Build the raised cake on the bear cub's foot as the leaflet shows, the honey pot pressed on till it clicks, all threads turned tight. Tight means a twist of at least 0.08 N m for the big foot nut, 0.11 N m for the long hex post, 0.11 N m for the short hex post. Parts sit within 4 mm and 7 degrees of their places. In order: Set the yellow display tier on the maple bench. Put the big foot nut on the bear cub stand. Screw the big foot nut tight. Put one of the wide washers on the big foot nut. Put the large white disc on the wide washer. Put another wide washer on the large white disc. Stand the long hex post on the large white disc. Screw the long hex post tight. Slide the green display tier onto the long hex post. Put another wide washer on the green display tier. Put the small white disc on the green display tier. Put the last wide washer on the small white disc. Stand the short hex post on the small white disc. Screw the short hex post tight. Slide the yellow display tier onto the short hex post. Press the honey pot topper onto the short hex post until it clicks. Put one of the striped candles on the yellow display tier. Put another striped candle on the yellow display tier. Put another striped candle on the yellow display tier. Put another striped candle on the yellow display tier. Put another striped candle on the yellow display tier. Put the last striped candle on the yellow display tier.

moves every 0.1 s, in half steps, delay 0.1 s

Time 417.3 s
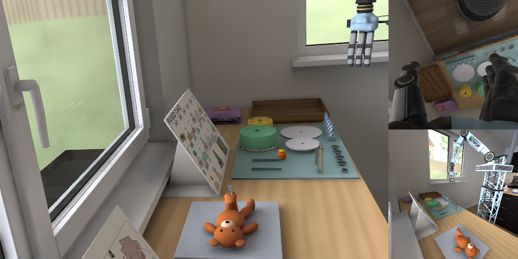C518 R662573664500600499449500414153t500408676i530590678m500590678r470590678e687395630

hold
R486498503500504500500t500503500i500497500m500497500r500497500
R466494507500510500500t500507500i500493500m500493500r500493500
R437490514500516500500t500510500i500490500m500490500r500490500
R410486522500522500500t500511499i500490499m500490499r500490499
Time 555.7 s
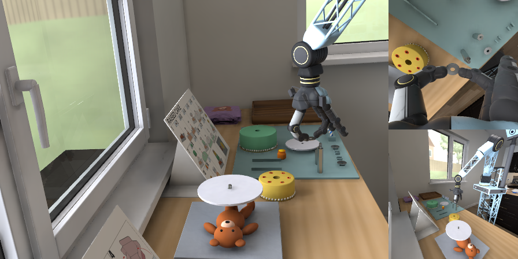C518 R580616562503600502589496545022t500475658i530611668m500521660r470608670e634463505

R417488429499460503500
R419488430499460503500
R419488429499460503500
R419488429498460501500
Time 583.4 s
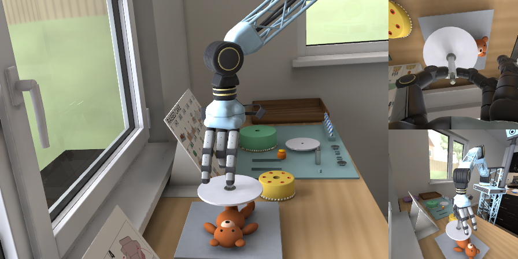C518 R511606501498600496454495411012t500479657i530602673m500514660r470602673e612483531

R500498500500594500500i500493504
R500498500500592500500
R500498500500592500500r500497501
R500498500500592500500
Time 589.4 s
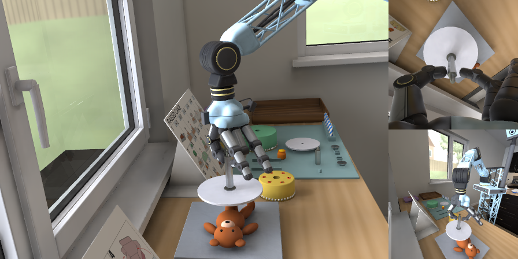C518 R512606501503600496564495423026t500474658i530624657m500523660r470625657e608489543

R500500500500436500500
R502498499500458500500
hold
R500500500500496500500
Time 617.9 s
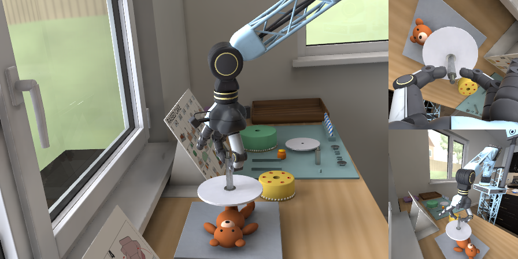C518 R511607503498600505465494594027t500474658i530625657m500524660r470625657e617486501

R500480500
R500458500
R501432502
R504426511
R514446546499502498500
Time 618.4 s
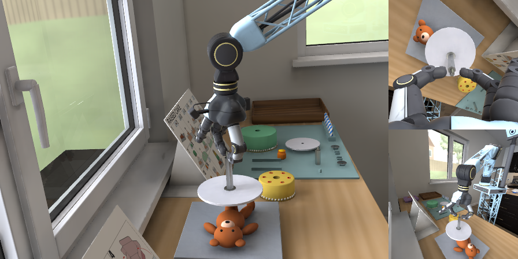C518 R511597503498600505465494594027t500474658i530624658m500524660r470625657e620481503

R524474583499504498500
R530500606
R531510608497504499500
R532516605499506498500e503482542
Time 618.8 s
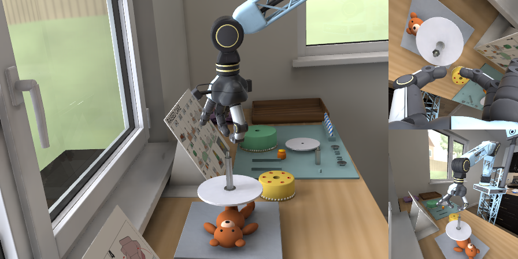C518 R516593520498600505467495594027t500474658i530624658m500524660r470625657e622474512

R531520608500506500500e502486538
R532520605500504500500
R531520608500504500500
R531522608499504498500
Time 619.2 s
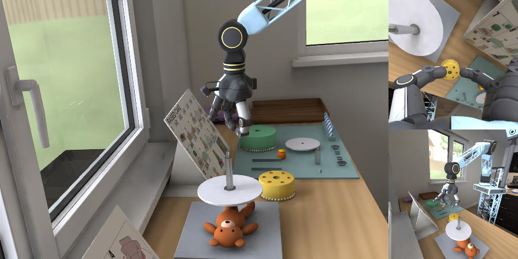C518 R522597542499600504470496595027t500474658i530624658m500524660r470625657e622471521

R530522606499504498500
R530520606500506500500
R530520606
R530520606500504500500
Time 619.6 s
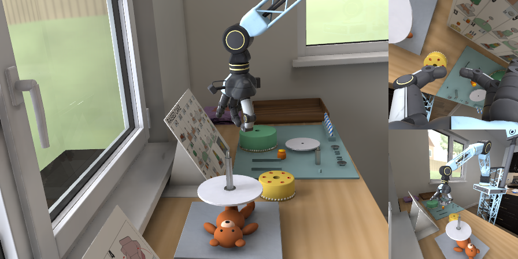C518 R528601564499600503474497596027t500474658i530624658m500524660r470625657e621470532

R530520606500504500500
R533520607500506500500
R532520605500506500500
R530522606500506500500
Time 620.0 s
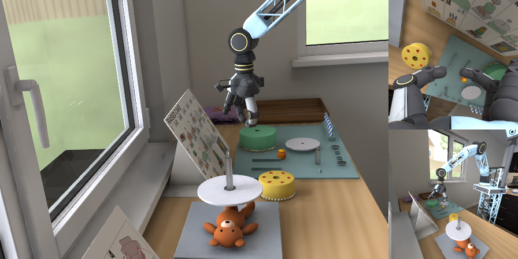C518 R535606586500600503477497597027t500474658i530624658m500524660r470625657e620471544

R531522608498504501500
R531520608498504501500e495516558
R533520607500504500500e494518556
R531520604500504500500
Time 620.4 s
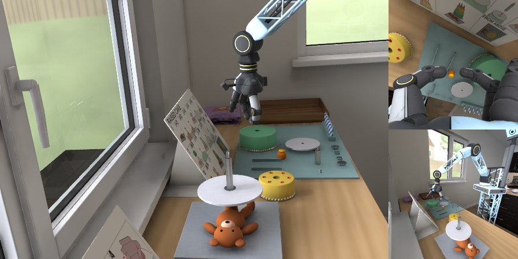C518 R541610608500600501480499598027t500474658i530624658m500524660r470625657e619474556

R530520606500506500500
R532522610500506500500
R530522606500504500500
R532522604500504500500
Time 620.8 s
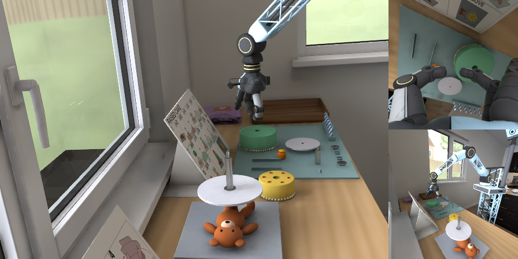C518 R547615630500600501483499599027t500474658i530624658m500524660r470625657e619479570

R529526598500504500500
R520534569500504500500
R511540534
R504526509
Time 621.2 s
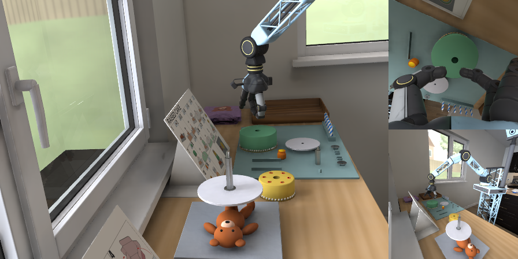C518 R552621647500600500486500599027t500474658i530624658m500524660r470625657e618485581

R501508502
hold
hold
Rt500500501
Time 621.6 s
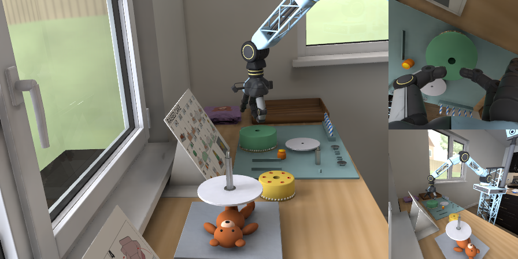C518 R552623648500600501486500599027t500474658i530624658m500524660r470625657e618486581

Rt500488508m500511507r500499500
R500500500t500458515i500498501m500542515r500498501
Rt500427507i500496502m500575508r500496502
Rt500421493i500499500m500570500r500496502
Rt500442485i500502497m500554486
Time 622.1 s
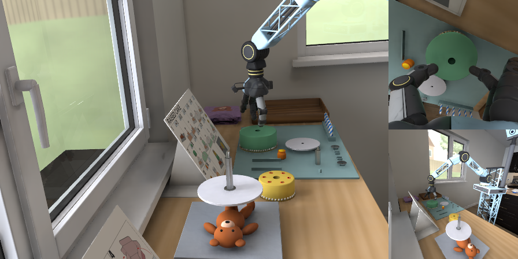C518 R552623648500600501486499599127t500427673i530618663m500577676r470621659e618486581

Ri500503496m500528487
Ri500503496m500516491
Rt500492495i500503496
Rt500495497i500505495m500503498
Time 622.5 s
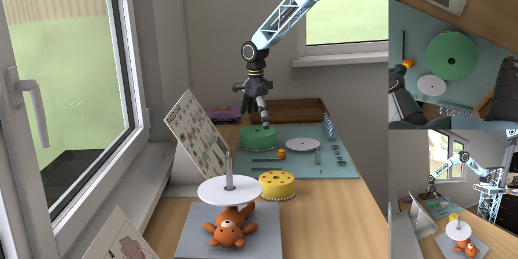C518 R552623648500600501486499599153t500384658i530615665m500617661r470619660e618486581

Ri500504496
Ri500506494
Rt500502502i500482510m500498501r500498501
Rt500506506i500480511m500494503r500494503
Rt500509508i500483508m500491505r500491505
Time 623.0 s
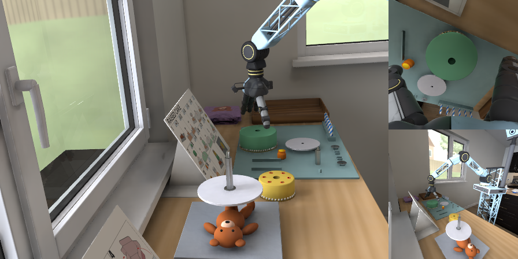C518 R552623648500600501486499599153t500381657i530605672m500618661r470618661e618486581

Rt500512509m500489507r500489507
Rt500513509m500489508r500489507
Rt500513509m500489508r500490507
Rt500510507m500489508r500490507
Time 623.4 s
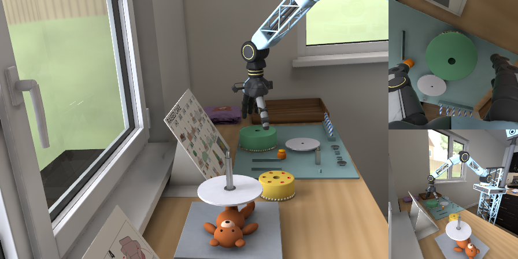C518 R552623648500600501486499599153t500393666i530593676m500605669r470605668e618486581

Rt500509506m500495503r500491506
Rt500503502m500495503r500496503
Rt500503502m500496502r500496502
Rt500501500i500499501m500499501r500499500
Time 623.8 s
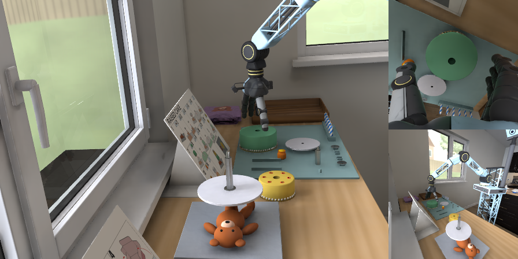C518 R552623648500600501486499599153t500401672i530594676m500597674r470597674e618486581

Rt500508504i500495502m500496502r500495502
Rt500501501i500501500m500499501r500499501
Rt500502501i500498501m500498501
Rt500510504i500495502m500493503r500495502
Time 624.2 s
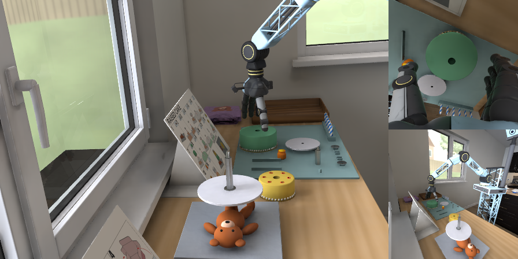C518 R552623648500600501486499599153t500405674i530593677m500595676r470594676e618486581

Rt500499499i500501499m500500501r500500501
Rt500497499m500501500r500501500
hold
Rm500501499
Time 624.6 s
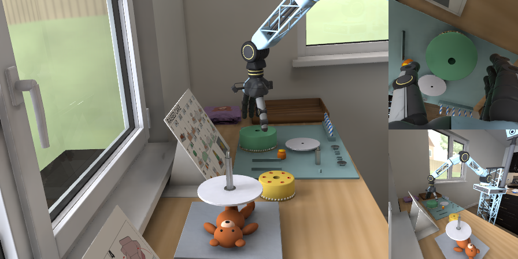C518 R552623648500600501486499599153t500405674i530593676m500594677r470594676e618486581

hold
R499512498
R500526496
R500538496
R501542497
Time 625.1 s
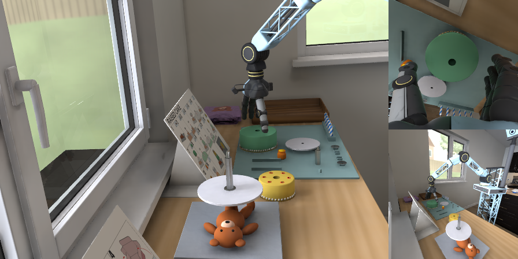C518 R552627647500600501486499599153t500403674i530594676m500594676r470595676e617488582

R502538499
R500532500
R500522500
R500516500
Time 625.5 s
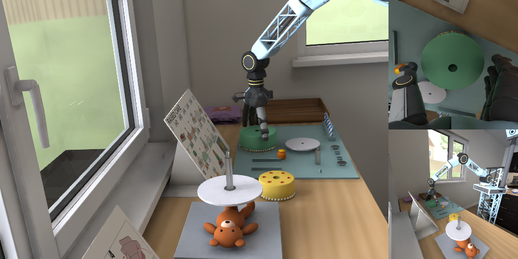C518 R552634647500600501486500599153t500403674i530594676m500594676r470595676e615492583

hold
hold
hold
hold
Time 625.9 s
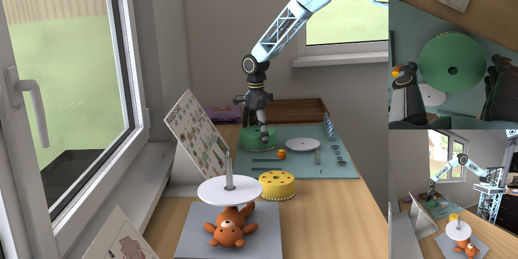C518 R552635647500600501486499599153t500403674i530594676m500594676r470595676e615493583

Rt500504502m500498501r500496502
Rt500507502i500497502m500495502r500493502
Rt500510502i500493503m500492502r500490502
Rt500511501i500490502m500489501r500489500
Rt500506500i500489501m500489501r500489500
